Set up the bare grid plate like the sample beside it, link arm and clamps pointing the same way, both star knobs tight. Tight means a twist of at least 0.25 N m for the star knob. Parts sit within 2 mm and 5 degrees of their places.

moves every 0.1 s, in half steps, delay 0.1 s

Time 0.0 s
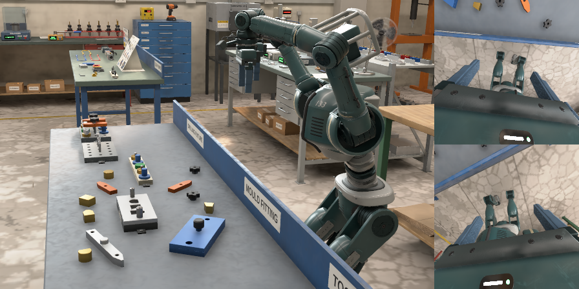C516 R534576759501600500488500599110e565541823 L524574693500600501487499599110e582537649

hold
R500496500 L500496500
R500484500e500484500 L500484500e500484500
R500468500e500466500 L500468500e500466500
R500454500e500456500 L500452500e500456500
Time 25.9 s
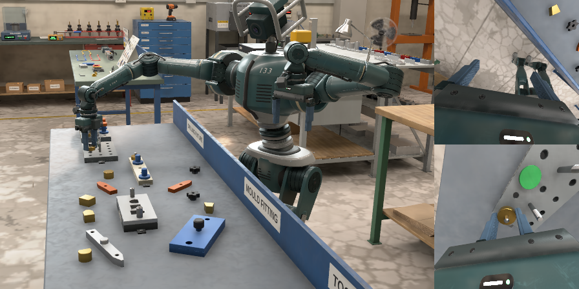C516 R377652772500600500549500587037e431572818 L557594648500600500430499571110e628561658

R499502498
R498508497
R498512497
R500512500
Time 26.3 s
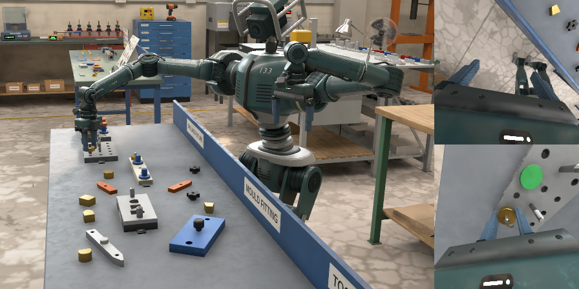C516 R377653772500600500550500587037e431573818 L557594648500600500430499571110e628561658

R500516500
R500518500
R500516500
R500512500
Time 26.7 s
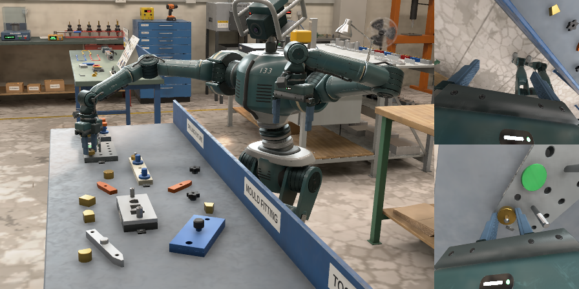C516 R377656772500600500550500587037e431574817 L557594648499600500430499571110e628561658

hold
hold
R500502500500500500518
hold
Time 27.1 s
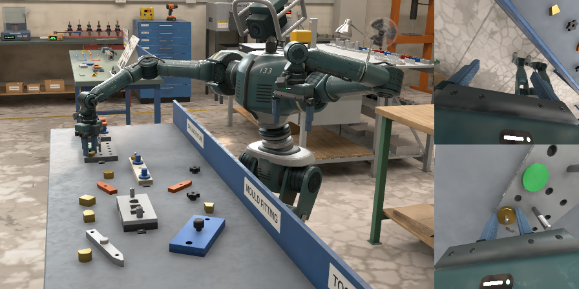C516 R377657772500600500550500587038e430575817 L557594648499600500430499571110e628561658

hold
hold
R500496500
R500474500
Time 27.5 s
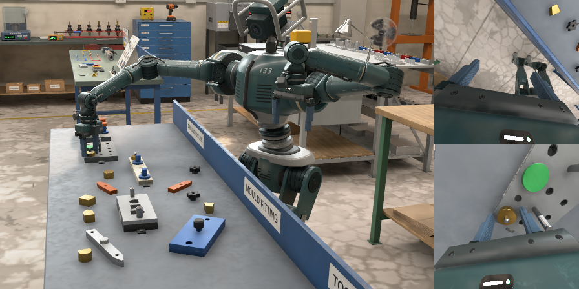C516 R377658772500600500549500587055e430575816 L557594648499600500430499571110e628561658

R500448500
R506422501
R516410499
R548424492
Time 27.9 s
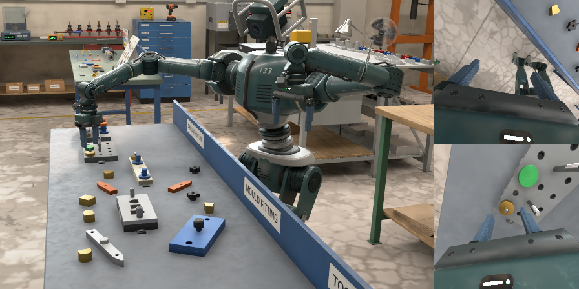C516 R377645772500600500550500587055e431571819 L557594648500600500430499571110e628561658

R580450487
R601474485500498500500e519486553
R607490483e516500545
R609500482e513510537
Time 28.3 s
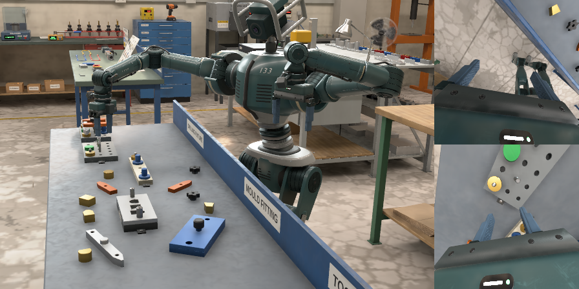C516 R394636769499600500549500587055e435566829 L557594648500600500430499571110e628561658

R606508481
R601518482
R591530484
R561542490
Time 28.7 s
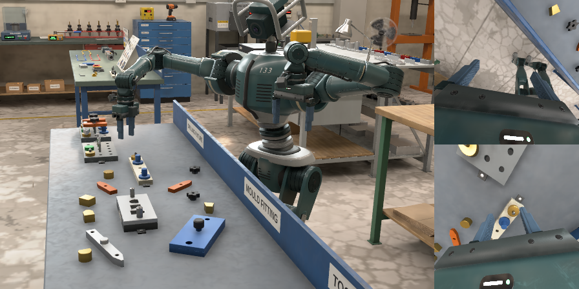C516 R416638765499600500549501587055e437568836 L557594648500600500430499571110e628561658

R533546495
R513530498
hold
R500500500
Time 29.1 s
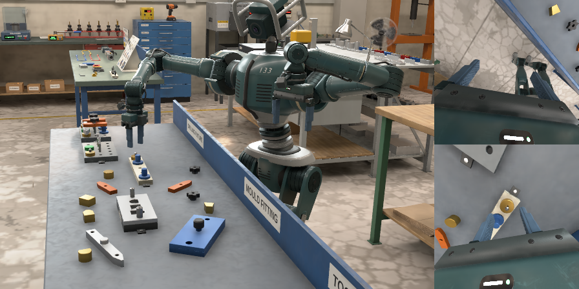C516 R423645764500600500549500587055e437570835 L557594648500600500430499571110e628561658

hold
hold
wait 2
R500516500
R502534499
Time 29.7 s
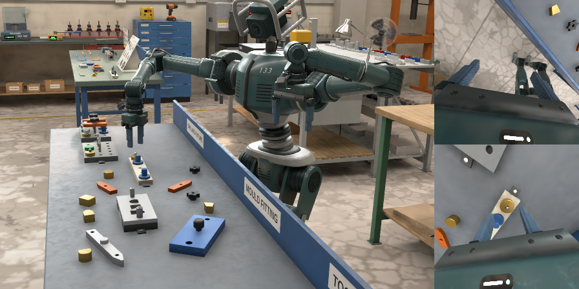C516 R423645764500600500549500587055e437570836 L557594648499600500430499571110e628561658

R502548499
R501550497
R500544500
R500532500
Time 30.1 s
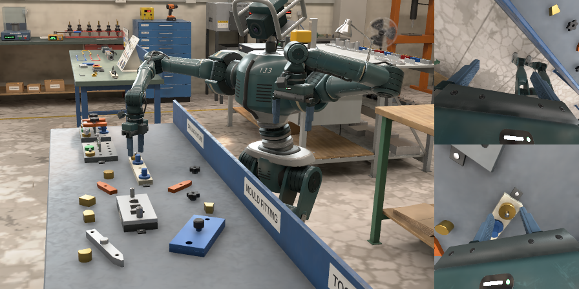C516 R423655764500600500549500587055e435572833 L557594648499600500430499571110e628561658

R500518500
hold
hold
hold
R500498500500500500471
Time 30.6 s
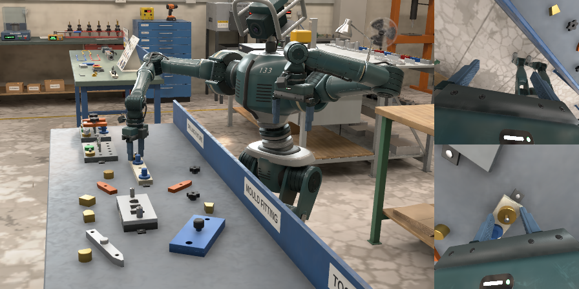C516 R423658764500600500549500587055e435573832 L557594648499600500430499571110e628561658

hold
R500500500
hold
hold
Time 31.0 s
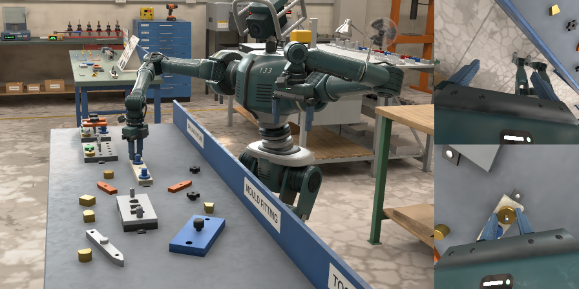C516 R423658764500600500549500587037e435573832 L557594648499600500430499571110e628561658

hold
R500492500
R500478500
R500460500
R500444500
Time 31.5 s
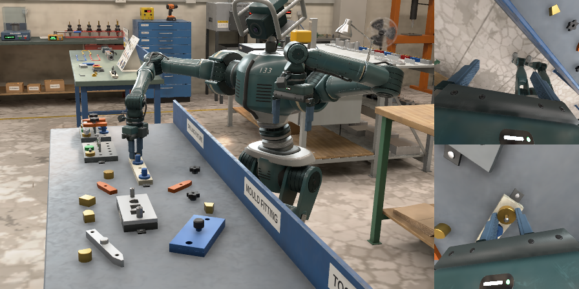C516 R423656764500600500549500587037e435573833 L557594648500600500430499571110e628561658

R497426502
R494408506
R476412521
R449436542
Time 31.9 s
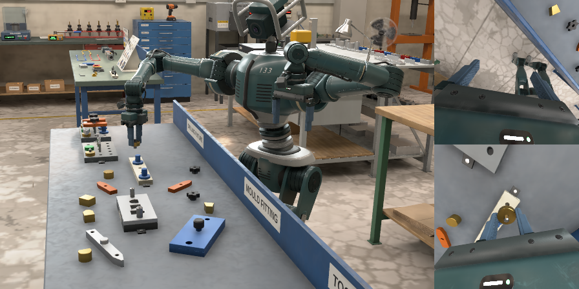C516 R422641765500600500549500587037e437570837 L557594648500600500430499571110e628561658

R426464562
R416484569
R415494570
R415498570501502502500
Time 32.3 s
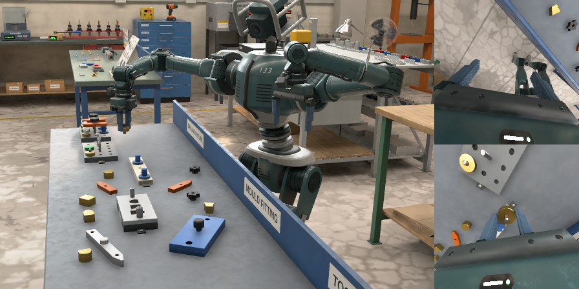C516 R409632776501600499549500587037e441571844 L557594648500600500430499571110e628561658

R414500573
R413500571
R415500570
R415500570e490490482
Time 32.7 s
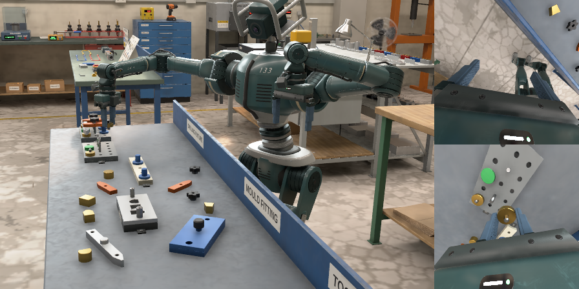C516 R390632791500600500550500587037e442573846 L557594648499600500430499571110e628561658

R415508567
R415518567
R432544553501502502500
R455570533
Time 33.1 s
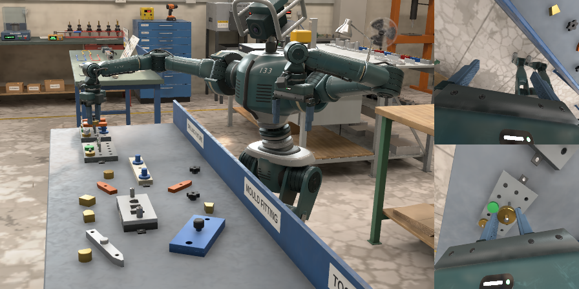C516 R373634806501600500550500587037e439572840 L557594648499600500430499571110e628561658

R478580515
R493572504
R500548500
R501520497
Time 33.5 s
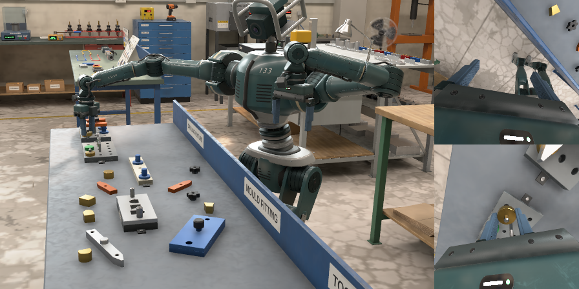C516 R367648811500600500550500586037e436576834 L557594648499600500430499571110e628561658

hold
hold
hold
R500500500
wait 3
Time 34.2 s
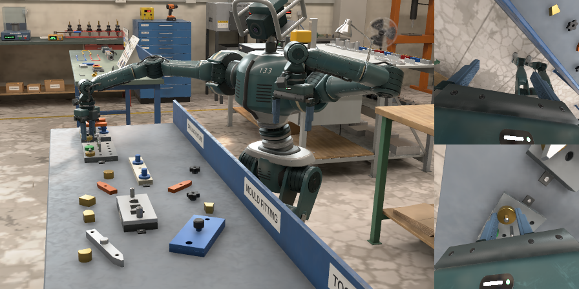C516 R367651811500600500550500586037e435577834 L557594648500600500430499571110e628561658

R500502500
R500506500
R500510500
R500514500
R500516500
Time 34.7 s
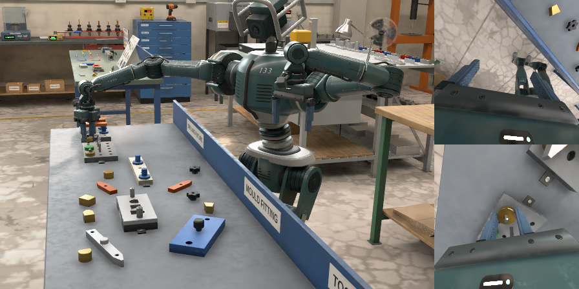C516 R367653811500600500550500586037e435577833 L557594648500600500430499571110e628561658

R500520500
R500518500
R500512500
hold
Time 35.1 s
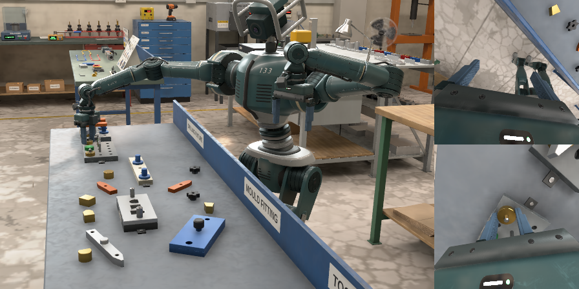C516 R367657811500600500550500586037e435579832 L557594648500600500430499571110e628561658

R500502500
hold
hold
R500504500500500500517
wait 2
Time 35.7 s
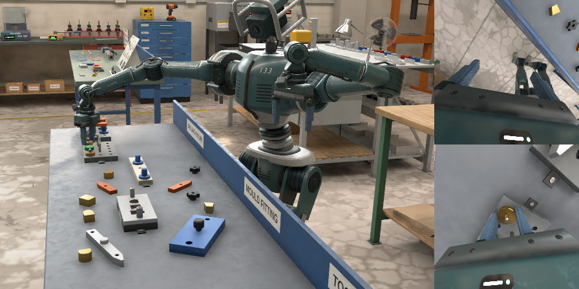C516 R367657811500600500550500586038e435579832 L557594648499600500430499571110e628561658

hold
hold
hold
R500484500
R500458500
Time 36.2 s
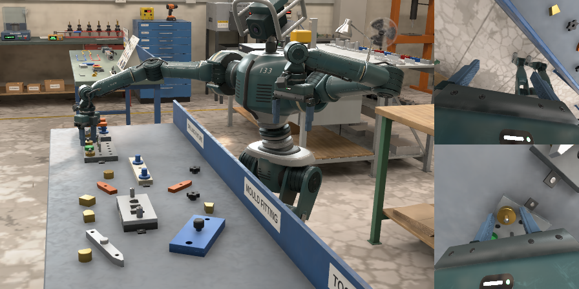C516 R367657811500600500550500586054e435579832 L557594648499600500430499571110e628561658

R503430498
R508410490
R523414470
R545438441e511472519
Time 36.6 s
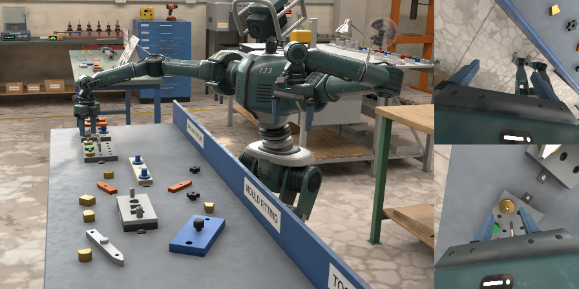C516 R367644810500600500550500586054e436575836 L557594648500600500430499571110e628561658

R559468419e505482511
R565488410e503492505
R565498407e499494496
R565500407499498498500
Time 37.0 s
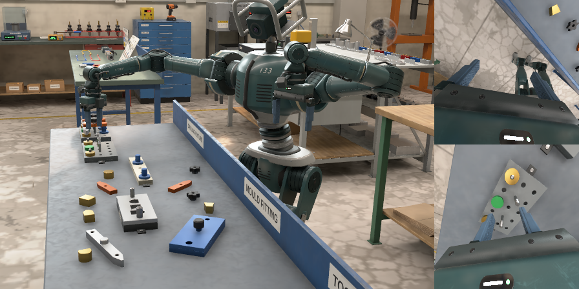C516 R378636794499600500550500586054e438571839 L557594648500600500430500571110e628561658

R565500407
R565500407
R565500407
R566502409
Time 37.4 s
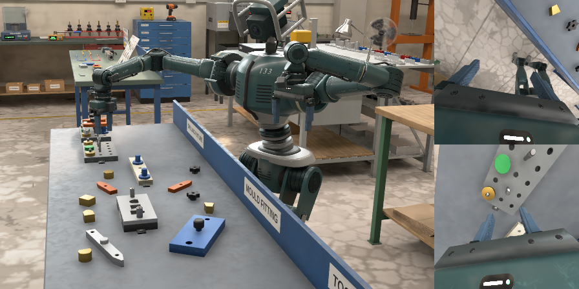C516 R392636775500600500550500587054e436570835 L557594648500600500430500571110e628561658

R565500407
R565500407e483480439
R566500409
R566500409500498500500
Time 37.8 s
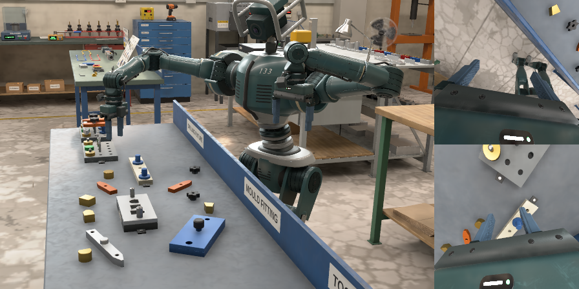C516 R406636755500600500550500587054e433567824 L557594648500600500430500571110e628561658

R565500407
R565500407
R565500407
R566502409e502490414
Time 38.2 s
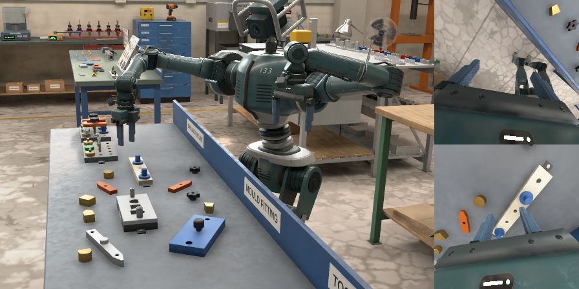C516 R420636736499600500549500587054e431565808 L557594648500600500430500571110e628561658

R563506411e507492411
R560514414e511500413
R549526430499500498500e511510427
R534536453
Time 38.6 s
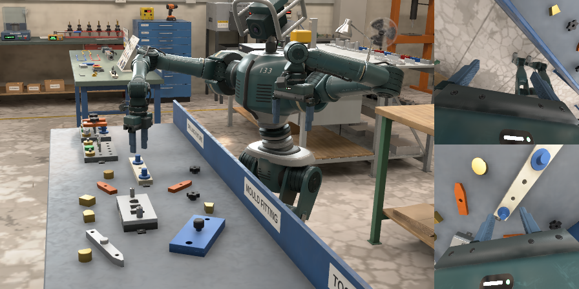C516 R434637717499600500549500587054e432563789 L557594648500600500430500571110e628561658

R516532477
R504516492
hold
R500500500
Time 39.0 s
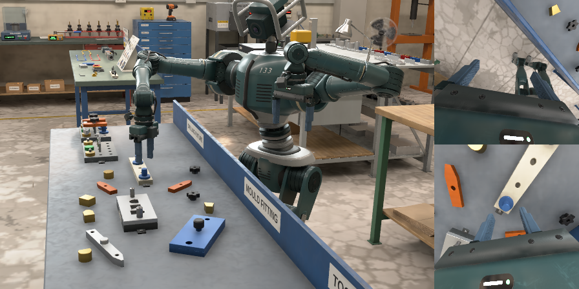C516 R438643710500600500549500587054e433566782 L557594648500600500430500571110e628561658

hold
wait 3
R499516498500500500483
R497534499
R497548499
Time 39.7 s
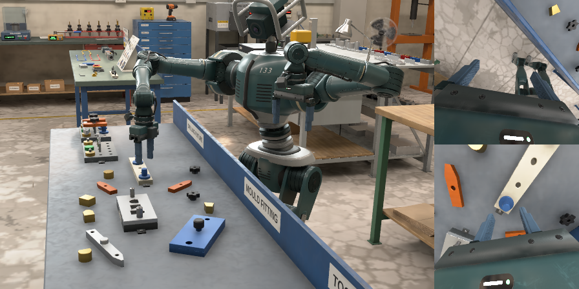C516 R438644710500600500549500587053e433567782 L557594648499600500430499571110e628561658

R497550499
R498544501
R498532501
R500516500
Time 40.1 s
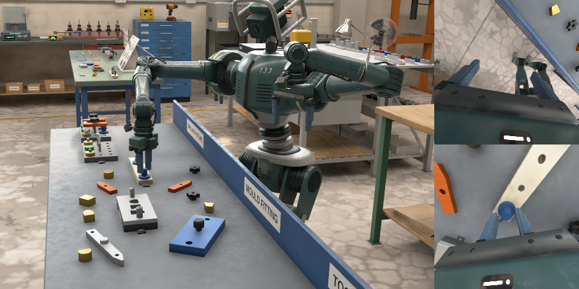C516 R438654710500600500549500587037e433572780 L557594648499600500430499571110e628561658

hold
hold
R500500500
R500500500500500500473
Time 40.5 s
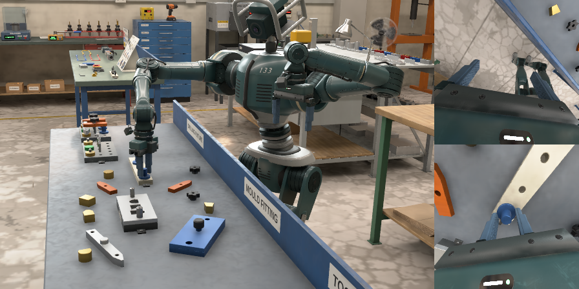C516 R438656710500600500549500587037e433573780 L557594648499600500430499571110e628561658

hold
hold
hold
hold
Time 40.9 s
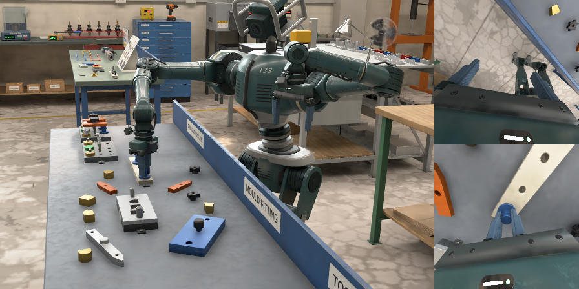C516 R438656710500600500549500587019e433573780 L557594648499600500430499571110e628561658

hold
R500498500
R500484500
R500468500
R500448500
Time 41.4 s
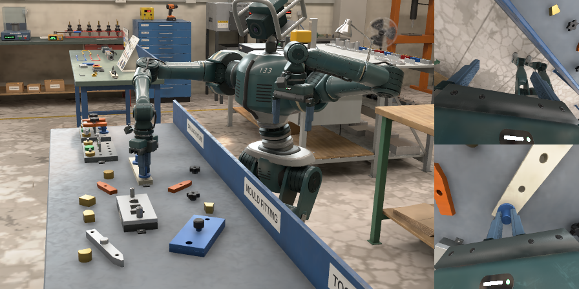C516 R438654710500600500549500587018e433573780 L557594648500600500430499571110e628561658

R498434501
R496414508
R491406518e500452529
R473424550e495460557
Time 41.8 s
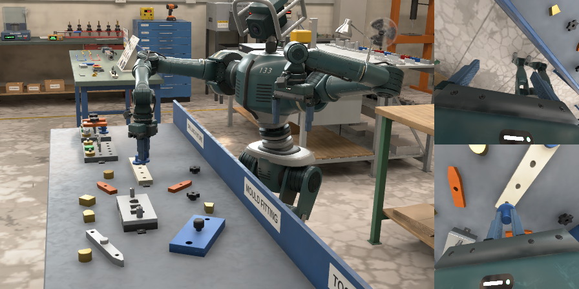C516 R437639711500600500549500587018e433566783 L557594647500600500430499571110e628561658

R456452578e490480582
R446480595e490496596
R444494599e495504595
R444498599e501508594
